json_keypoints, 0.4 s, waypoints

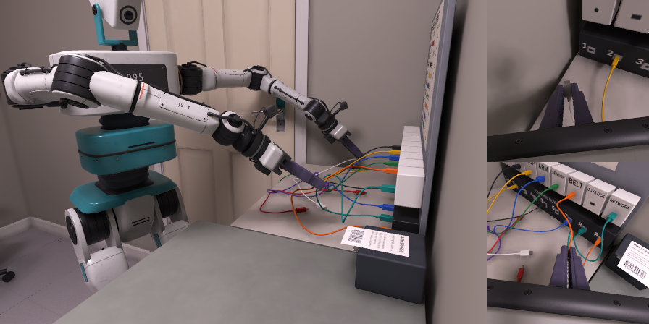R 599 225 928, 47 67 -57, 82 -57 0, 4. L 451 718 869, 42 57 -71, 81 -59 0, 16. Base. Camera 1013 -391 1193, -71 64 -27, 68 73 -4
{"right": {"points": [542.9, 144.0, 996.3, 589.6, 231.7, 927.9, 608.9, 218.2, 927.8]}, "left": {"points": [400.9, 649.7, 954.4, 465.4, 707.6, 869.5, 436.4, 728.8, 869.5]}, "base": [0.0, 0.0, 0.000]}

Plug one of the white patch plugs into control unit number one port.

{"right": {"points": [543.0, 144.2, 996.3, 591.0, 231.0, 927.9, 607.7, 219.2, 927.9]}, "left": {"points": [423.7, 689.0, 947.6, 498.8, 728.9, 862.4, 487.4, 745.3, 862.4]}}
